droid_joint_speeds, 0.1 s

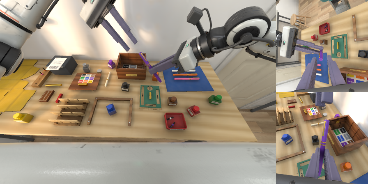R joints 88 58 -78 125 -88 55 8, 443 -66 178, 30 62 -72, 88 -48 -5, 12. L joints 88 25 -59 69 -60 99 -127, 481 29 268, -30 -65 -70, -9 75 -65, 29. Torso joints 296. Base. Head 0 56. Camera 141 0 453, 56 0 -83, 0 -100 0

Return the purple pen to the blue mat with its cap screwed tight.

[0.06, 0.02, -0.06, -0.13, -0.02, 0.35, 1.13, 1.00, 0.01, -0.03, 0.00, -0.05, -0.03, 0.03, -0.12, 0.78, 0.000, 0.000, 0.000, 0.00, 0.00, 0.00]
